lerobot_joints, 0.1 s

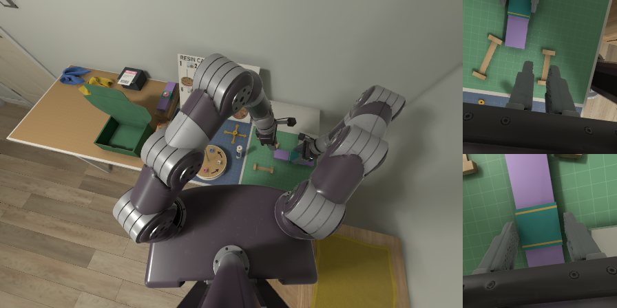R joints 39 67 15 92 55 27 13, 378 -338 40, 11 38 -92, 96 -26 0, 61. L joints -43 49 2 100 48 27 75, 355 -186 208, -10 -36 -93, -97 25 0, 20. Torso joints 855. Base. Camera 4 -5 889, 42 -1 -91, -2 -100 0
{"right_j1.pos": 38.6, "right_j2.pos": 66.6, "right_j3.pos": 14.6, "right_j4.pos": 92.2, "right_j5.pos": 55.0, "right_j6.pos": 26.6, "right_j7.pos": 12.8, "right_grip.pos": 64, "left_j1.pos": -42.8, "left_j2.pos": 49.2, "left_j3.pos": 1.8, "left_j4.pos": 99.8, "left_j5.pos": 48.4, "left_j6.pos": 26.6, "left_j7.pos": 75.1, "left_grip.pos": 21, "t1.pos": 855.4, "forward.pos": 0.0, "left.pos": 0.0, "turn_left.pos": 0.0}

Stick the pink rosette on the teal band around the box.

{"right_j1.pos": 39.0, "right_j2.pos": 63.1, "right_j3.pos": 13.5, "right_j4.pos": 94.4, "right_j5.pos": 56.2, "right_j6.pos": 26.8, "right_j7.pos": 18.2, "right_grip.pos": 29, "left_j1.pos": -42.8, "left_j2.pos": 49.2, "left_j3.pos": 1.8, "left_j4.pos": 99.7, "left_j5.pos": 48.4, "left_j6.pos": 26.6, "left_j7.pos": 75.1, "left_grip.pos": 21, "t1.pos": 855.4, "forward.pos": 0.0, "left.pos": -0.1, "turn_left.pos": 0.0}
